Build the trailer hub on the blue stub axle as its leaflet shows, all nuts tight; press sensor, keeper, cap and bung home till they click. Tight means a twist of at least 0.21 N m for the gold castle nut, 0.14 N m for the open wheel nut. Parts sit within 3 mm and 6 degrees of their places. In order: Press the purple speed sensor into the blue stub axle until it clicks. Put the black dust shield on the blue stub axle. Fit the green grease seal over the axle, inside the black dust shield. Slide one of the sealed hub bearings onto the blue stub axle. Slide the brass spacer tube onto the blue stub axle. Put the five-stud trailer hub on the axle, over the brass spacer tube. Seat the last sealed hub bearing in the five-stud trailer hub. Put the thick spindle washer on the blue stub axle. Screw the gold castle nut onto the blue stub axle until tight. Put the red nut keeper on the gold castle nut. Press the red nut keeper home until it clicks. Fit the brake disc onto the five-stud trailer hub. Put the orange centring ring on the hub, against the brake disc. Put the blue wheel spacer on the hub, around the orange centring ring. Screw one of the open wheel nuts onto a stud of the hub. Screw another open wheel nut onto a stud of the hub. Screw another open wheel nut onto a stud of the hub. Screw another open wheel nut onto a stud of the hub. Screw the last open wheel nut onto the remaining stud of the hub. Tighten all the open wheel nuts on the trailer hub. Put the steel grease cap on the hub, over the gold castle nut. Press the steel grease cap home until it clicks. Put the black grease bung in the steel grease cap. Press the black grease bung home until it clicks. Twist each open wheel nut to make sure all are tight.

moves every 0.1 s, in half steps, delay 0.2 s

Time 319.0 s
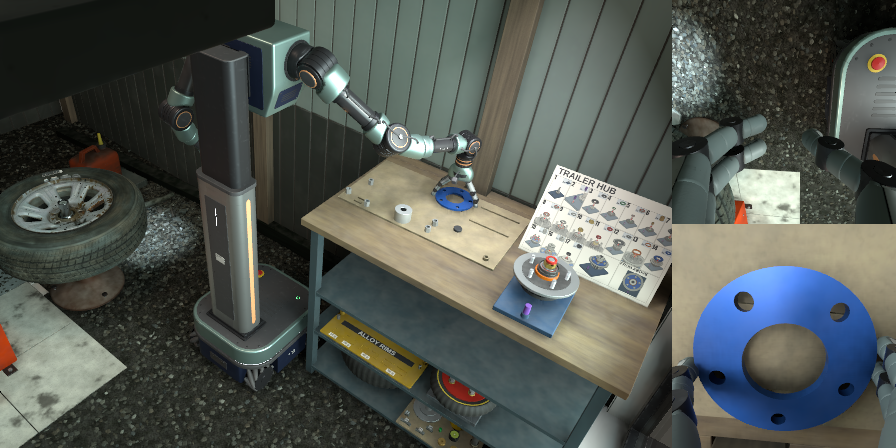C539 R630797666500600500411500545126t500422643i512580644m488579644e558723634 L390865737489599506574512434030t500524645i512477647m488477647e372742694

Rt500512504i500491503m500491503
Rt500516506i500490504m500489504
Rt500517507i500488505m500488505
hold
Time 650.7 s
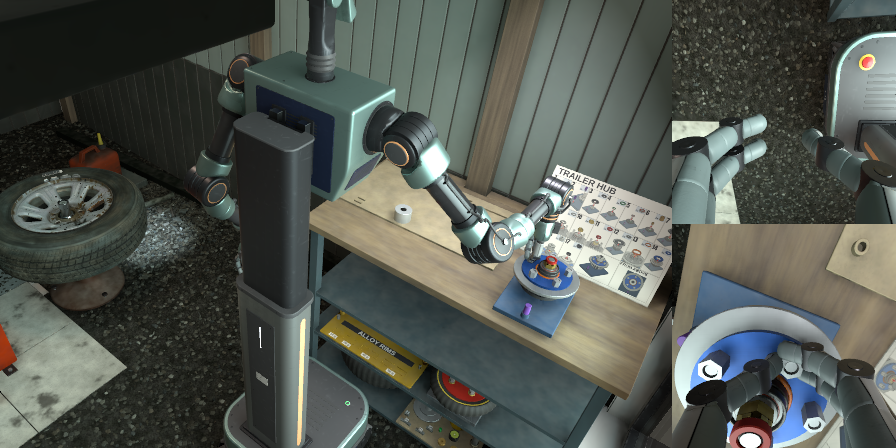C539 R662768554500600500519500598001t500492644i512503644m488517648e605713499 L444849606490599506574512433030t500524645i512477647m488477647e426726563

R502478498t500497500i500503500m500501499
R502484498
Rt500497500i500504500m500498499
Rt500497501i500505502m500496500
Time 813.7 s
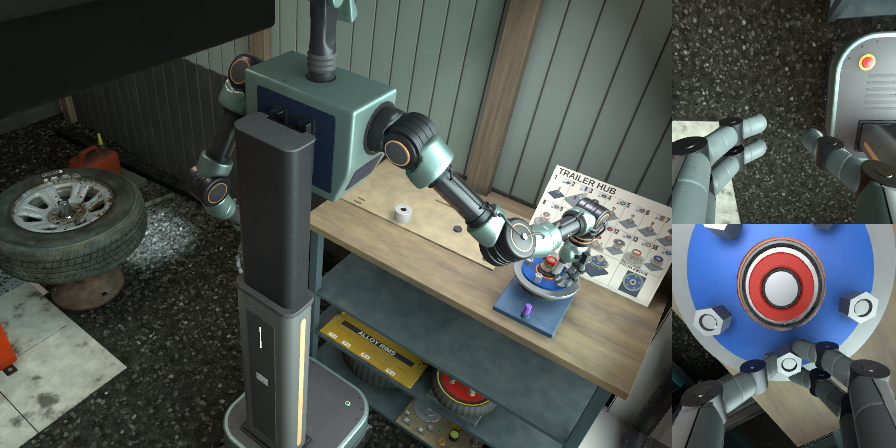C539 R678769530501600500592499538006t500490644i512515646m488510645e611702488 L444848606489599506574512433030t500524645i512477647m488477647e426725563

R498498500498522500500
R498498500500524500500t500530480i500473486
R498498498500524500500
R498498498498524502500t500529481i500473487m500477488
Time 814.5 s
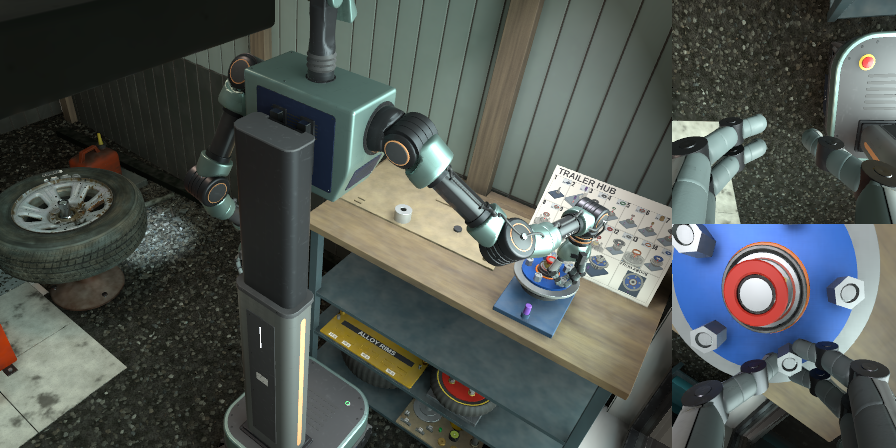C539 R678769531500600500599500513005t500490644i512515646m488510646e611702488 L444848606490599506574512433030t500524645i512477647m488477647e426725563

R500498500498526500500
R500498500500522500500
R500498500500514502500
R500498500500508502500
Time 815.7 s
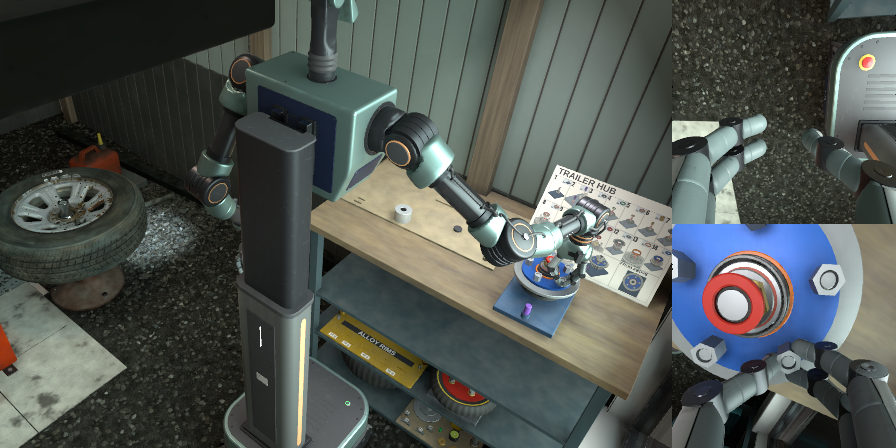C539 R677768530499600499600501491003t500490644i512514647m488505644e612701487 L444848606489599506574512433030t500524645i512477647m488477647e426726563

R500488500m500505501
Rt500499500
hold
hold
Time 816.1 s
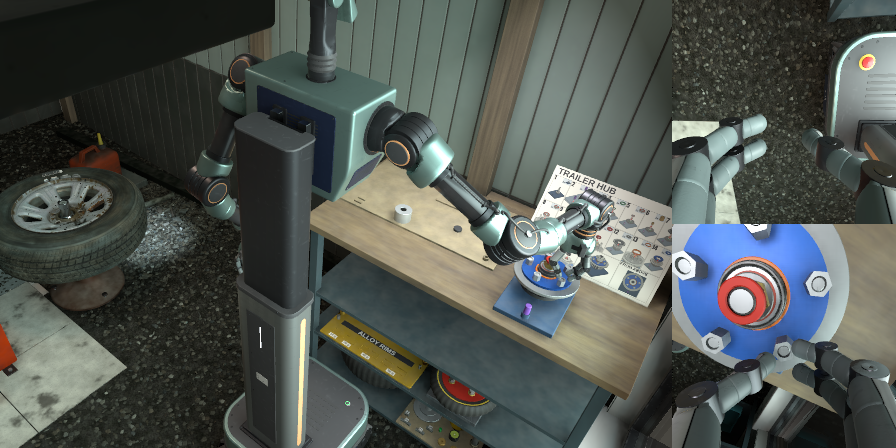C539 R678763531500600500599500490014t500484646i512515646m488515646e613699486 L444848606489599506574512433030t500524645i512477647m488477647e426725563

hold
hold
R496498501
hold
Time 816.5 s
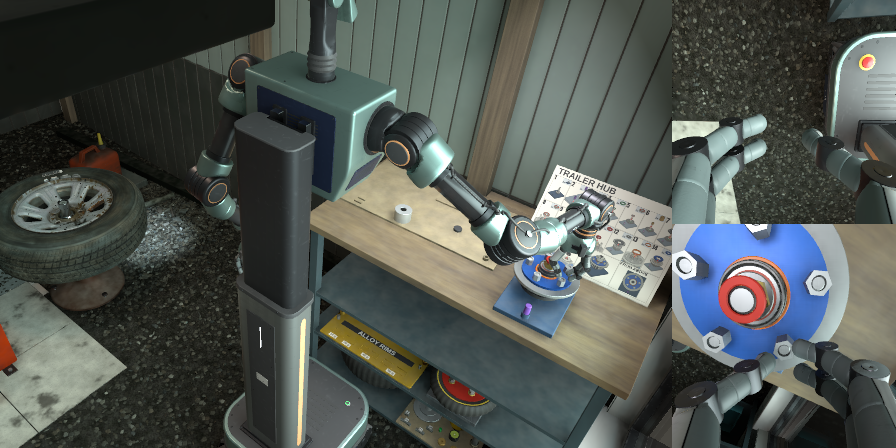C539 R678763531500600500599500490014t500484645i512515646m488515646e613699486 L444848606489599506574512433030t500524645i512477647m488477647e426725563

hold
hold
R500476502500496500500t500495500i500505500m500505500
R505456505500488500500
R510462508500468500500
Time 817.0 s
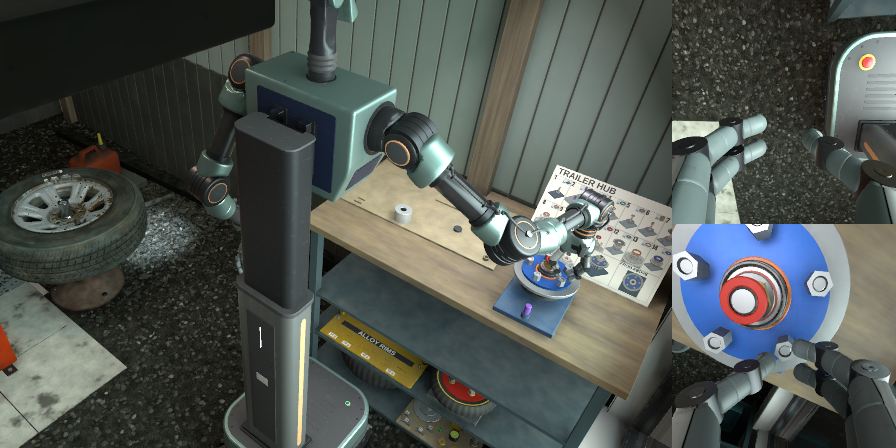C539 R678763531500600500599500490014t500484645i512515646m488515646e613699486 L444848606489599506574512433030t500524645i512477647m488477647e426725563

R511482512500448500500t500498500
R514496515500438500500
R517496515500436498500
R516498517500436500500
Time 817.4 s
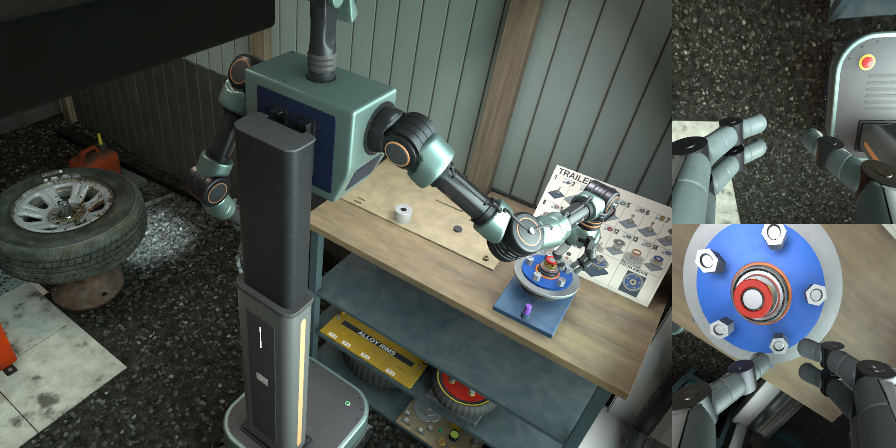C539 R680757532499600500599501512023t500479645i512520646m488520646e614698488 L444848606489599506574512433030t500524645i512477647m488477647e426725563

R514498517500436500500
R512498520500436500500
R511496520500436498500
R507496521500436498500
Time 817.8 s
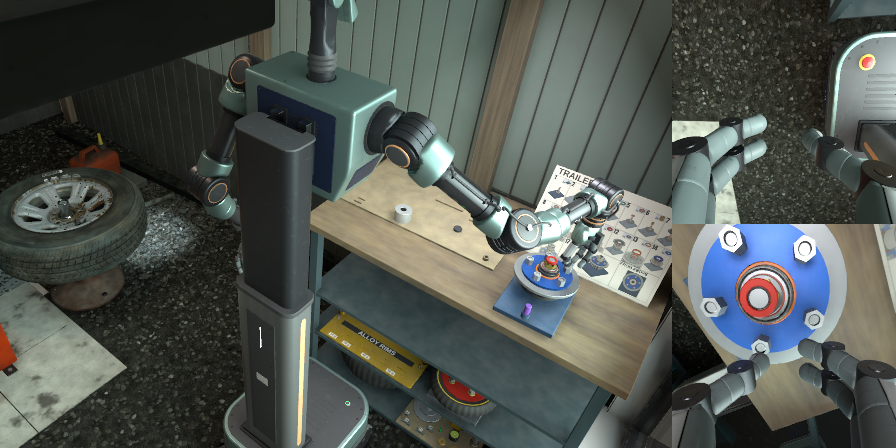C539 R684757536499600500584501555024t500479645i512520646m488520646e616700495 L444848606489599506574512433030t500524645i512477647m488477647e426725563

R505498522500436500500
R505498523500438500500
R505504522500440500500
R504524518500452498500
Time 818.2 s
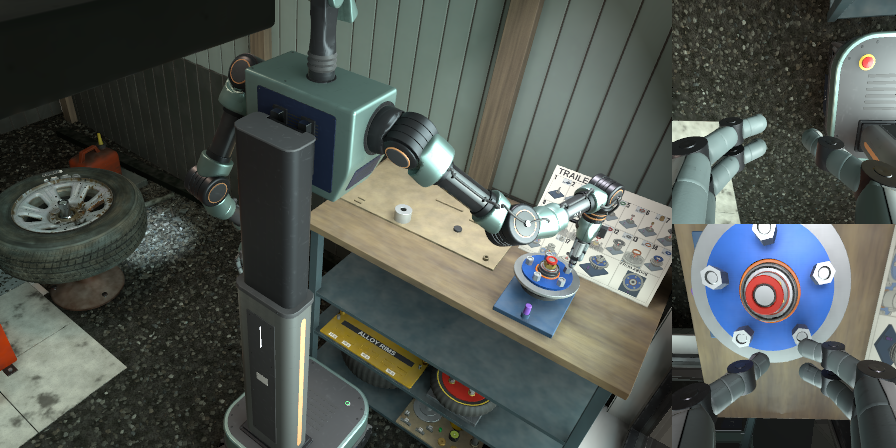C539 R686757540500600500550501587024t500479645i512520646m488520646e617700502 L444848606489599506574512433030t500524645i512477647m488477647e426725563

R501546512502470498500
R499556504502486500500
R498550500500496500500
R498528498
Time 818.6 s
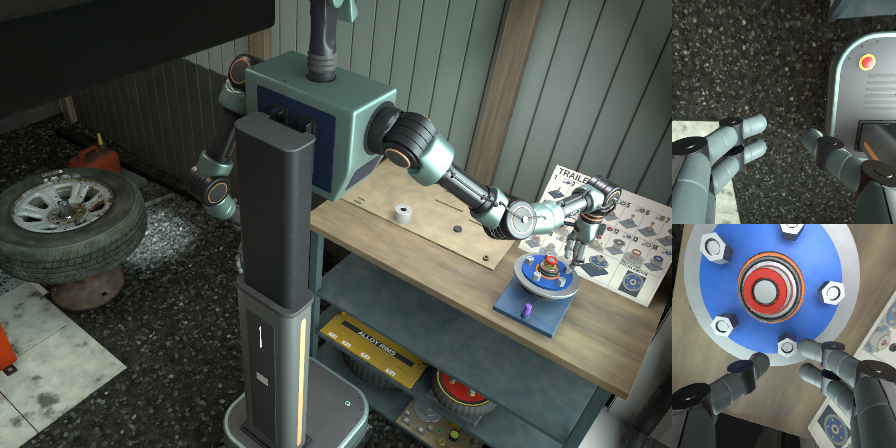C539 R688762544500600500518500598024t500479645i512520646m488520646e616702508 L444848606489599506574512433030t500524645i512477647m488477647e426725563

hold
R498498498
hold
hold
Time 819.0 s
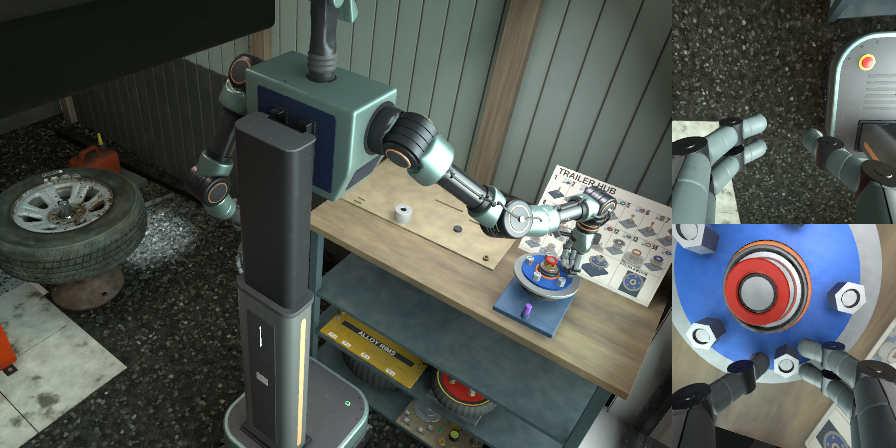C539 R688769544500600500516500599024t500479645i512520646m488520646e616703511 L444848606489599506574512433030t500524645i512477647m488477647e426725563

R498496498
R499498496
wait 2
R498496498
hold
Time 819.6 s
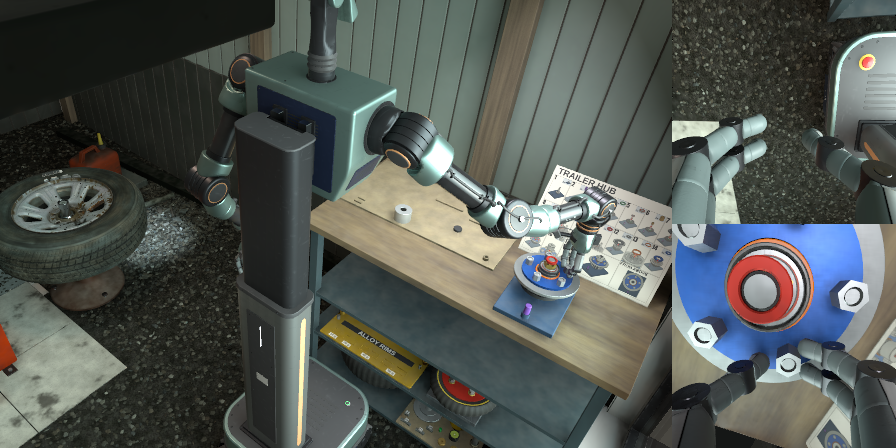C539 R688770544500600500517500599024t500479645i512520646m488520646e616703511 L444848606489599506574512433030t500524645i512477647m488477647e426725563

Rt500504500i500496500m500496500
Rt500505500i500495500m500490500
Ri500495500m500494500
Rt500505500i500501500m500495500
Rt500505500i500501500m500496500
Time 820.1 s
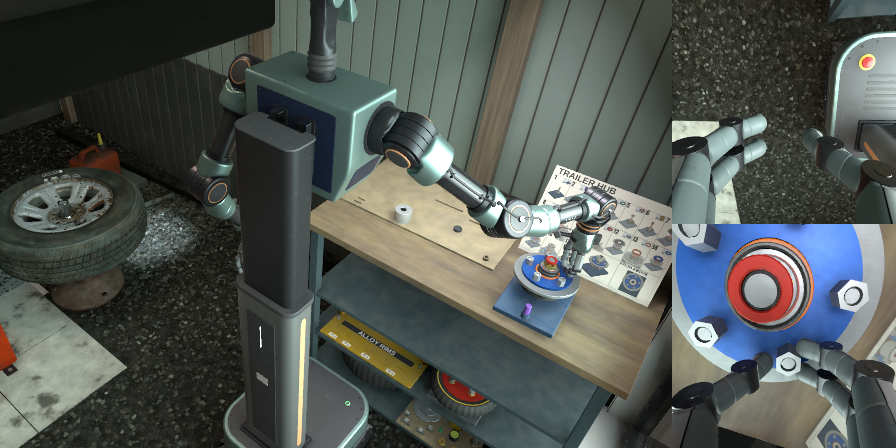C539 R688769544500600500517500599017t500483645i512518647m488515647e616703511 L444848606489599506574512433030t500524645i512477647m488477647e426725563

Rt500501500i500498500m500499500
Rt500512494i500486495m500490495
Rt500526485i500475489m500478489
Rt500527484i500475489m500478489
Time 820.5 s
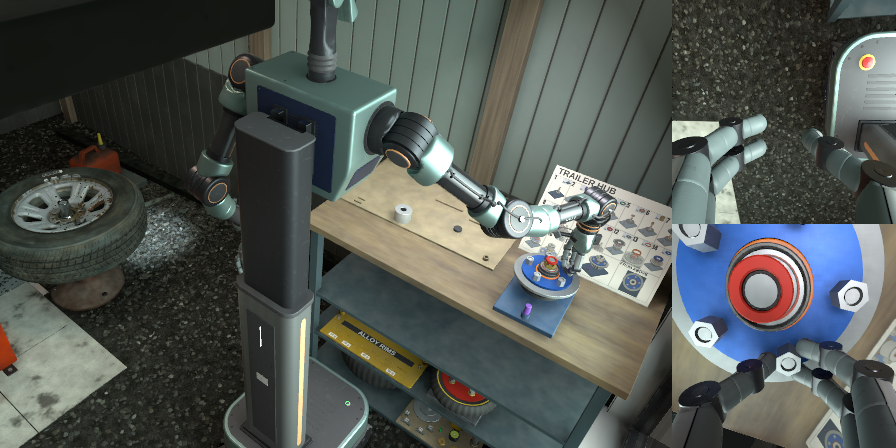C539 R688769544500600500517500599011t500486645i512518647m488512647e616703511 L444848606489599506574512433030t500524645i512477647m488477647e426725563

Rt500522488i500479491m500482492
hold
hold
R498496500500502500500
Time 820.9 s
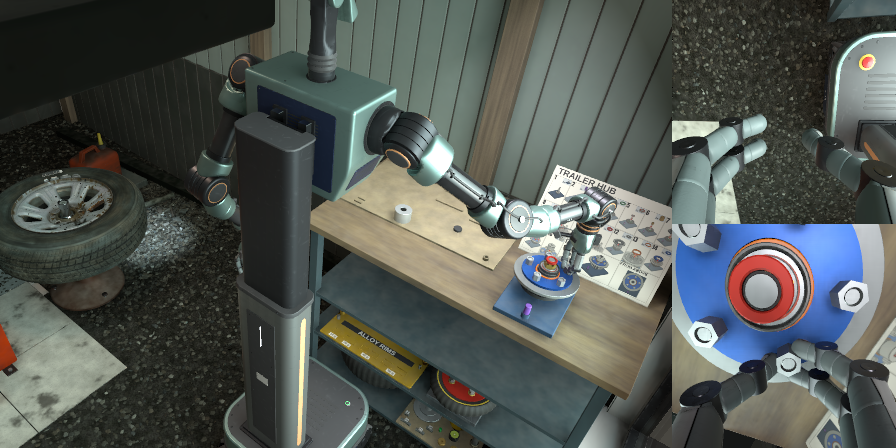C539 R688769544500600500517500599005t500489644i512515646m488509645e616703511 L444848606489599506574512433030t500524645i512477647m488477647e426725563

R495504507500512500500t500522487i500478490
R494506511498520500500t500523487i500477489m500496498
R494504511498522500500i500476489
R494504511500524500500t500522487i500476489
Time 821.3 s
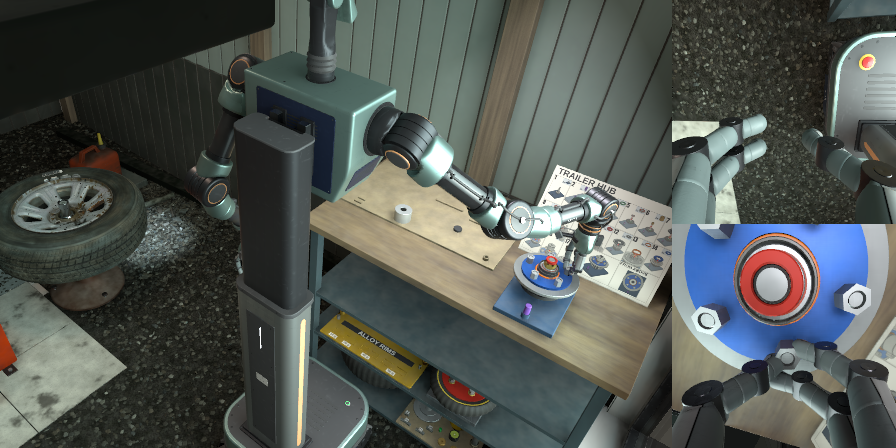C539 R688768542500600500520500598000t500492643i512514646m488493638e616702510 L444848605489599506574512433030t500524645i512477647m488477647e426725563

R494504511500524500500t500520489i500478490m500499500
R492504512500524500500t500519490i500479491m500500501
R492504512500524500500t500517491i500480491m500501501
R492504512500524500500t500516492i500481492m500502501
